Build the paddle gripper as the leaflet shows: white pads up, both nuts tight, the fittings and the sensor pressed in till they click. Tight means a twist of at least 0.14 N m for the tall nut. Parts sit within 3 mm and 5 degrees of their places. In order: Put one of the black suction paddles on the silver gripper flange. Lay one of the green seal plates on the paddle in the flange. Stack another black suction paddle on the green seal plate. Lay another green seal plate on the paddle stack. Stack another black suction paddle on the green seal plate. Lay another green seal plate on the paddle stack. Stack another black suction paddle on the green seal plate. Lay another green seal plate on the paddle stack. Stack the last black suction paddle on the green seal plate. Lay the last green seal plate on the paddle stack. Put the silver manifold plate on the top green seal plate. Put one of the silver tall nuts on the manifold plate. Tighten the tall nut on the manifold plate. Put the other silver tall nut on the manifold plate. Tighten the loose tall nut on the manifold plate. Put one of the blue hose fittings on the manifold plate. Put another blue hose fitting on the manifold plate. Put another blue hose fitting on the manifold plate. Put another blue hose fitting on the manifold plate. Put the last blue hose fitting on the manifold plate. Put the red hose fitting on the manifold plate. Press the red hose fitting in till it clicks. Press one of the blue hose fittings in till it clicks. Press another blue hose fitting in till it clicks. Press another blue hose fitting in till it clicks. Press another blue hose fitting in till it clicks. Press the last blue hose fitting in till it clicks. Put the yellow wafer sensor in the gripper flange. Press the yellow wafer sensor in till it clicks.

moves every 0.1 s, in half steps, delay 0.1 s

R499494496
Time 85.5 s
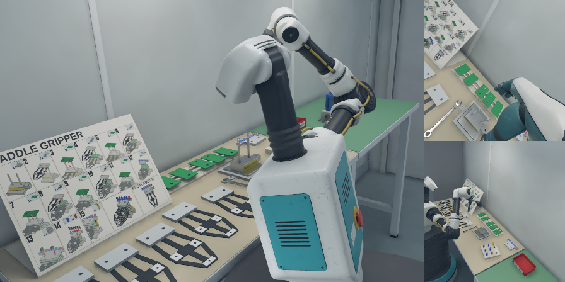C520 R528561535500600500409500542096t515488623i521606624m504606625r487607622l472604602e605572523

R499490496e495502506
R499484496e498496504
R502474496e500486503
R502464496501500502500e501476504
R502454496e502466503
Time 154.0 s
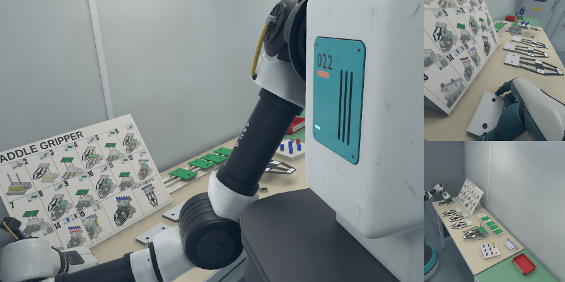C520 R417634414462587532564500577058t515496625i515595625m506544565r491540559l479539553e498585379

R503434523497492500500
R507414545496482498500m500501499r500501499l500501499
R512406569495474496500
R517408585495466496500
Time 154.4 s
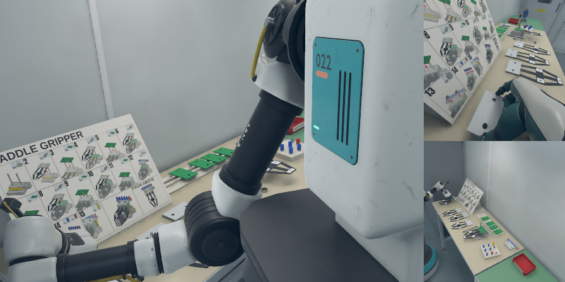C520 R417624418461587528560501580058t515496625i514595625m506544563r490541557l479540552e501586384

R518410595493460498500r500502499l500501500
R518414595496458498500
R516418589496458498500
R515422585497460500500
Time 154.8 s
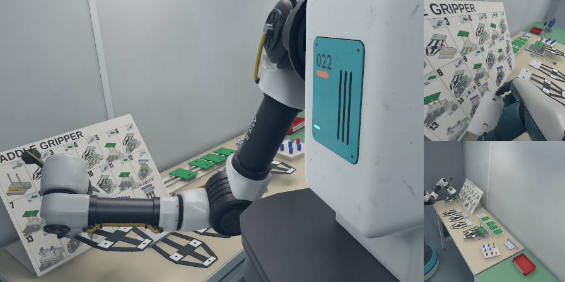C520 R420608436457589514538504592058t515496625i514595625m506545563r490543556l478542551e509586407

R512430574497464500500
R510442558500470500500
R505460536500480500500
R502474519500488500500
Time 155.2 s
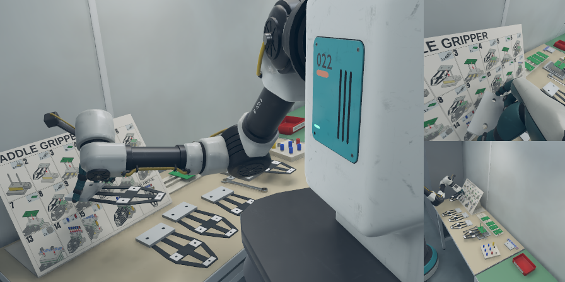C520 R422595450455589502514505599058t515496625i514595625m506545563r490543556l478542551e518570438

R500484507497494500500
Rt500532500i503469499
hold
hold
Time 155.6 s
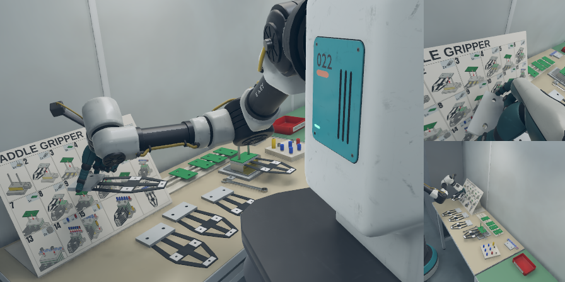C520 R423592453455589498508506600058t515496625i514595625m506545563r490543556l478542551e520560448

hold
hold
hold
R498498497
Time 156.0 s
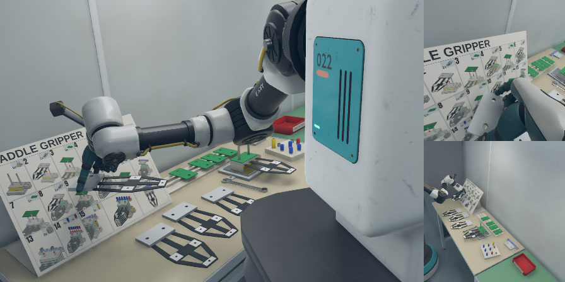C520 R423592453455589498508506599058t514496625i516595625m506545563r490543556l478542551e520560448

hold
hold
hold
hold
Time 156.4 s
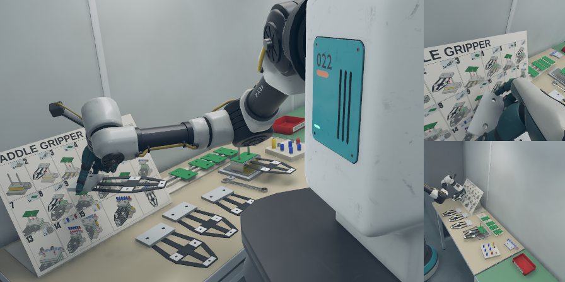C520 R422592453455589498508506599058t514496625i516595625m506545563r490543556l478542551e520561447

B499496494
Rt502532500i501469499 B498490483
B497483469
B495476458
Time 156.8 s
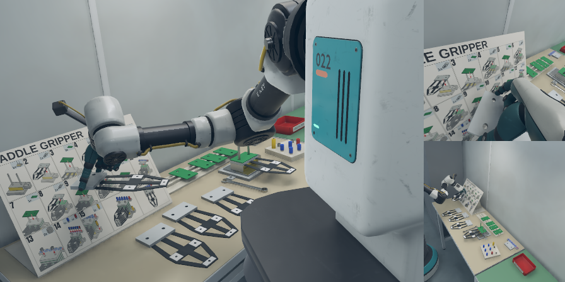C520 R424592457455589500510506599058t514496625i516595625m506545563r490543556l478542551e522561450

B494469447
B493464439
B491461432
B490459429
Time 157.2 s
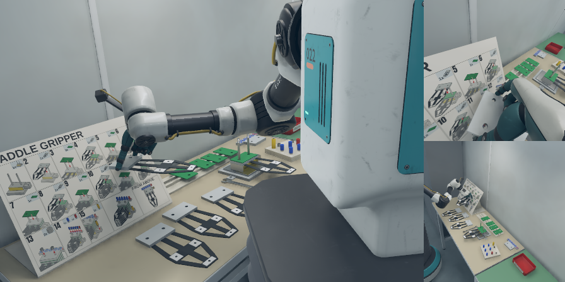C520 R443592487456589506525506597058t515496625i515595625m506545563r490543556l478542551e538560465

B490458426
B490458426
B491460430
R501494494t503532500 B491463434
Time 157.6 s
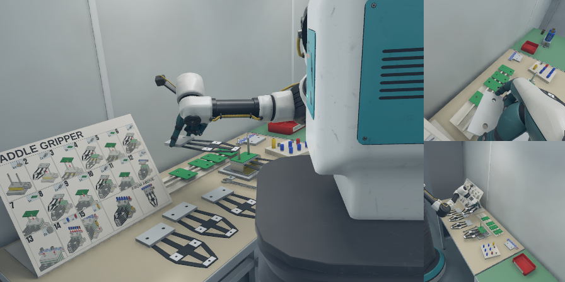C520 R477592524458589515544506589058t515496625i515595625m506545563r490543556l478542551e566561482

B492467441
R501494494502500499500 B494472452
B496477461
B497486474
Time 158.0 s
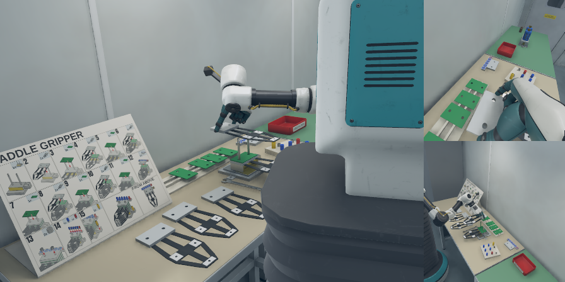C520 R511592548461589522559506580058t516496625i515595625m506545563r490543556l478542551e591561492

B499493487
hold
hold
hold
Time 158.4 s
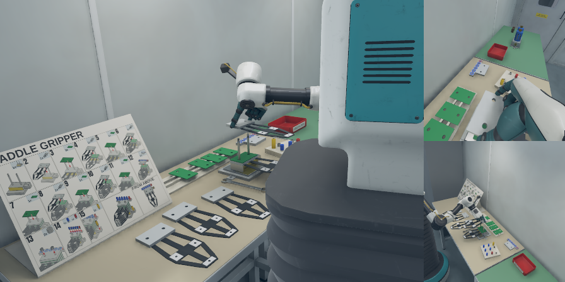C520 R522592554462589524563505577058t516496625i515595625m506545563r490543556l478542551e598561494

Rt500532500
hold
hold
hold
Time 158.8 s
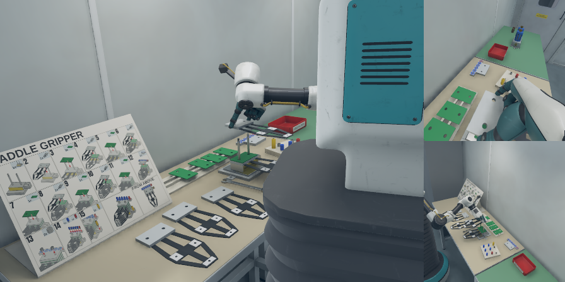C520 R521592554462589524563505577058t516496625i515595625m506545563r490543556l478542551e598561494

hold
hold
hold
R509512498500502500500
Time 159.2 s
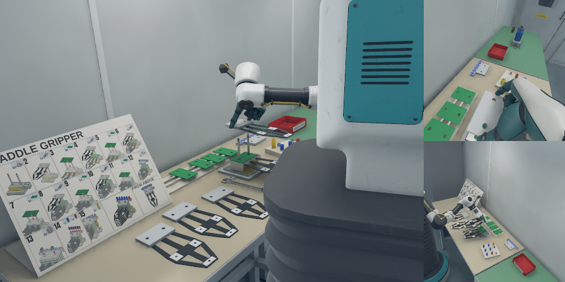C520 R521592554463589524563505577058t516496625i515595625m506545563r490543556l478542551e598561494

R517528499
R514536499500502500500
R506532498
R500520497
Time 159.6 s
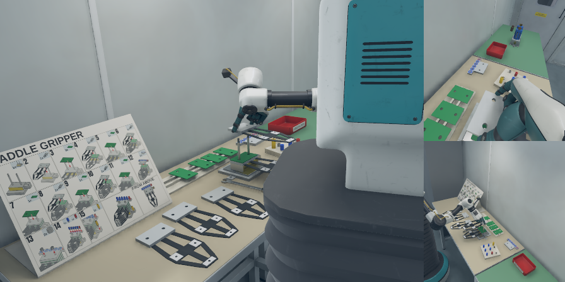C520 R523597554463589525564505577058t516496625i515595625m506545563r490543556l478542551e600561493

hold
hold
hold
hold
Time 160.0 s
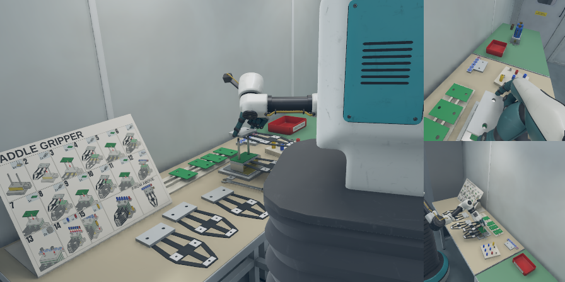C520 R524600554463589525564505577058t516496625i515595625m506545563r490543556l478542551e600563491

R499498496t499532500
R499500496501500502500
R498504497
R499506498
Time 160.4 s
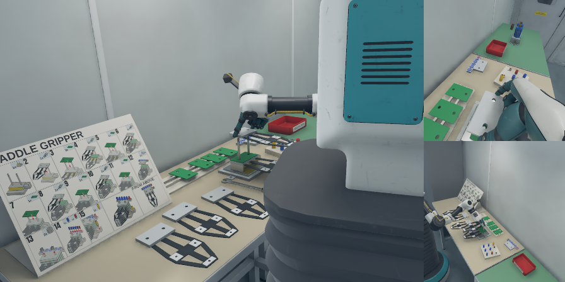C520 R524600554462589525564506577058t514496625i515595625m506545563r490543556l478542551e600564491

R499506498
R499506498
R500508497
R500508497t502532500
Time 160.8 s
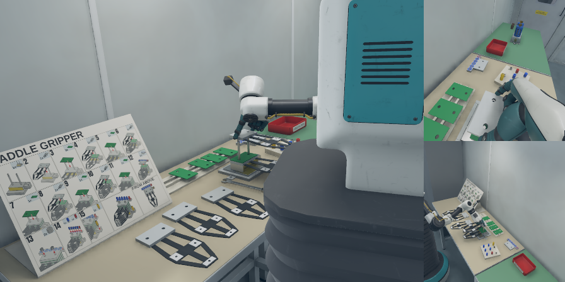C520 R524602554462589525564506577058t514496625i515595625m506545563r490543556l478542551e599565489

R502508499
R502508499
R500508497
R500508497
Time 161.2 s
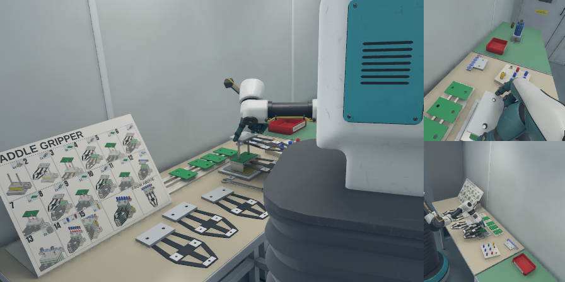C520 R524604554462589525564506577058t515496625i515595625m506545563r490543556l478542551e599566488

R499508498
R499508498500500497500
hold
hold
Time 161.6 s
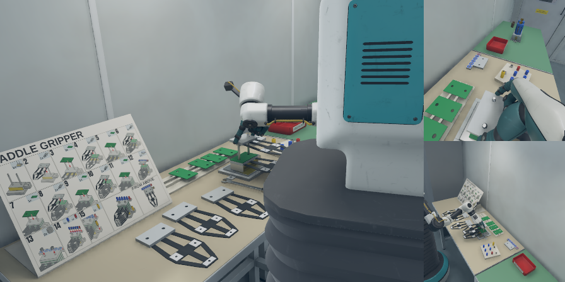C520 R524607554462589525564505577058t516496625i515595625m506545563r490543556l478542551e598568487

hold
R498516497501502494500
R495538496501502489500
R495556496501500489500
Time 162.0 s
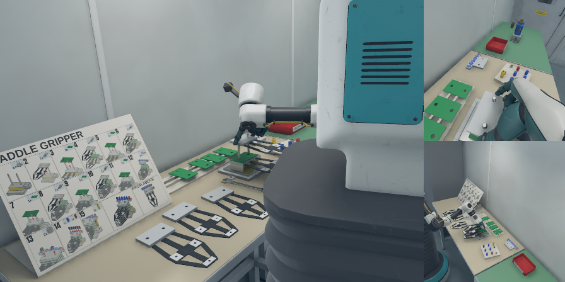C520 R524608554464590526564504577059t516496625i515594625m506545563r490543556l478542551e597570485

R495558496
R499548498500500497500
R499534498
R500514497
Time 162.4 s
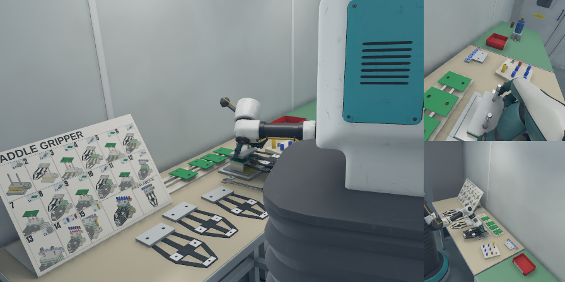C520 R523619554469591526564501576058t515496625i515595625m506545563r490543556l478542551e590578478

hold
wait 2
Rt500524501i501477501
R499494498t500508501i500492501
Rt500499500i500501500
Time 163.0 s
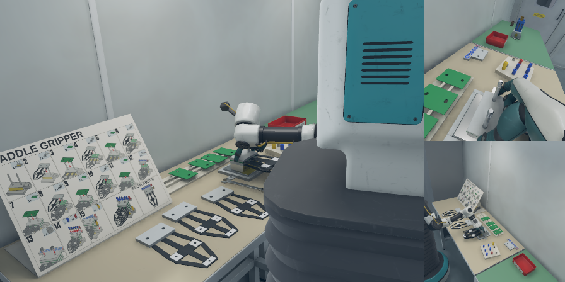C520 R523621554469591526565500576059t515496625i515595625m506545563r490543556l478542551e589579477

R499490498t500497500i500503500
R499472498t500496500i500505500
R499450498t501494499i501510498m500499505r500498504l501498502
R499422498t500495499i500507498m500498507r500499504l501497503
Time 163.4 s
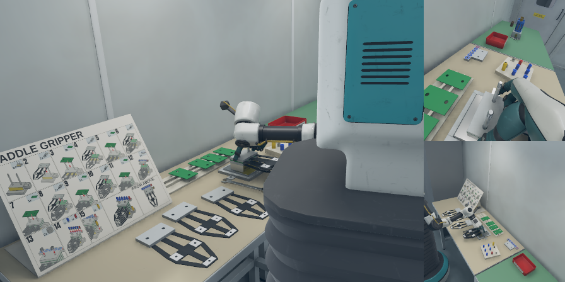C520 R523620554469591526565500576065t515492624i515599625m506545563r490543556l478542551e590579478

R496406498500498500500i500503499m500499509r500498507l500498505
R483404498500484497500m500500506l500499503
R464422495498468494500m500501504r500500504l500500502
R441458495495448494500r500500502l501500502
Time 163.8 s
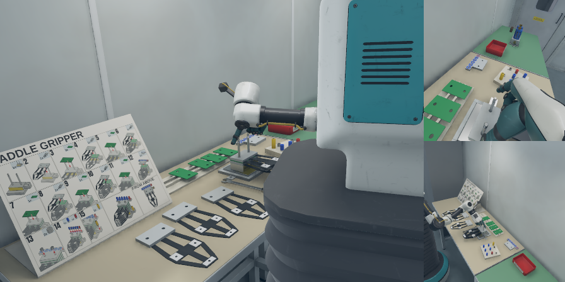C520 R522604554468591525562500578072t515487623i515606624m506543572r490540563l478539556e593571485

R422488494492436493500r500500502
R414514493494428495500m500500501l500500502
R411524493495426496500r500500501l500500502
R413532491494424499500r500500501
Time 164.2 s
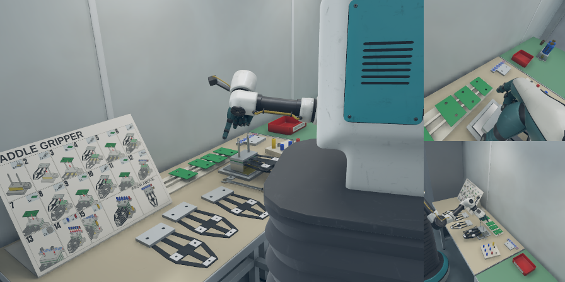C520 R509600552466594508528501596072t515487623i515605624m506544574r490540565l479539558e590569488

R413534491496426501500
R414536490496430505500
R416538489498432507500
R423538489499436508500
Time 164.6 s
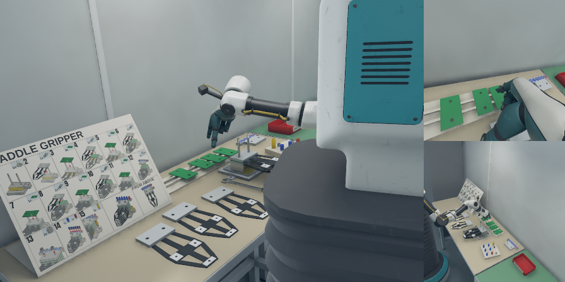C520 R492607550467594488479505598072t515487623i515605624m506544574r490540566l479539559e581572487

R427538491499440508500
R431542490500444510500
R437544488500450510500
R446548486502458509500
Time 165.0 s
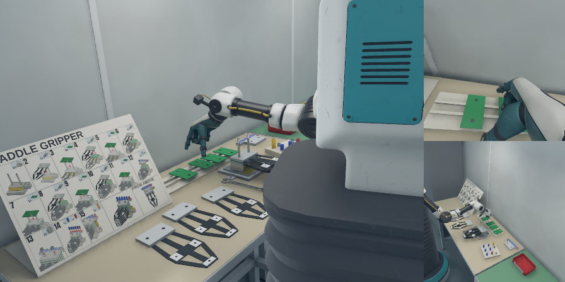C520 R478614548471592474441504581072t515487623i515605624m506544574r490541566l479539559e567572487

R457550487502468509500
R474544490502480506500
R490534493502490503500
R496518495
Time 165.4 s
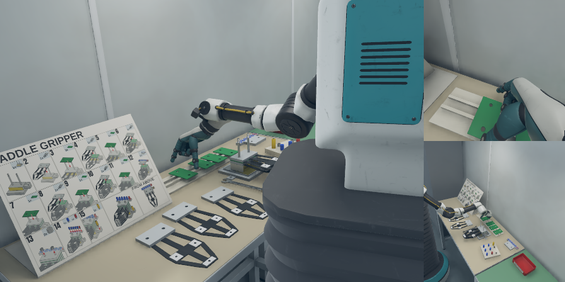C520 R469624546473590467424500565072t515487623i515605624m506544574r490541566l479539559e554570486

hold
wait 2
R502496496
hold
R503502498
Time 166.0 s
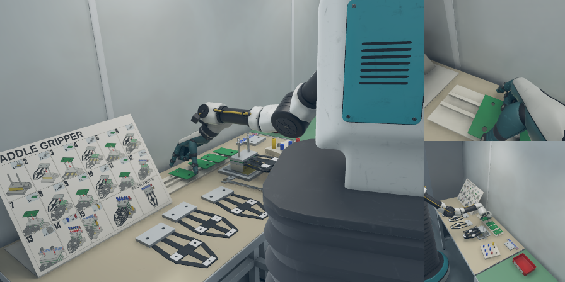C520 R469627546473591468423499564072t515487623i515605624m506544574r490541566l479539559e552569486

R505510496
R504516495
R502518496
R500514497
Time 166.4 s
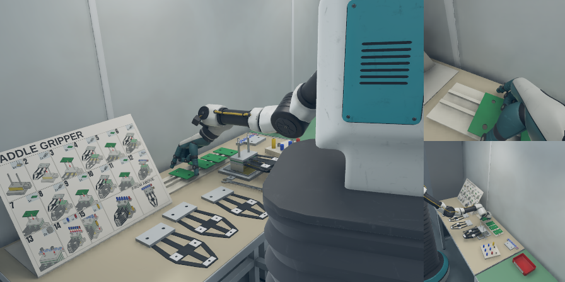C520 R469630546473591468423500564072t515487623i515605624m506544574r490541566l479539559e552569485

R500508497
hold
hold
hold
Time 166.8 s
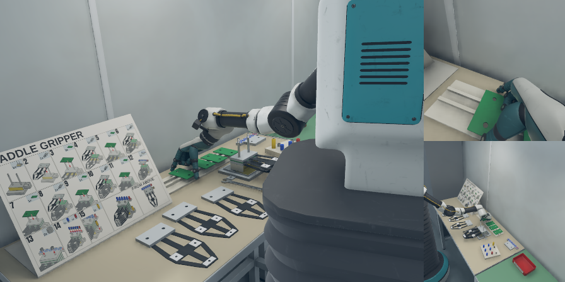C520 R469632546473591468423500564072t515487623i515605624m506544574r490541566l479539559e550569485

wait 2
R504494495
hold
R505494496
hold
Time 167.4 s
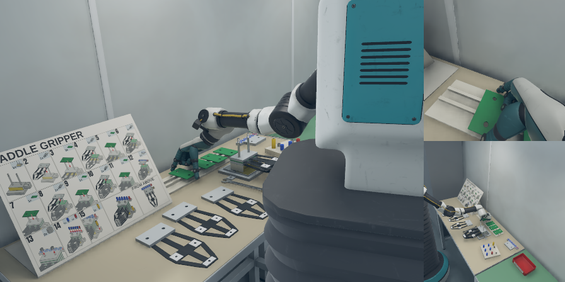C520 R469632545473591468423500564072t515487623i515605624m506544574r490541566l479539559e551569485

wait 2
Rt500507502i500496502
hold
Rt500508501i500495501
Rt500504500i500496500
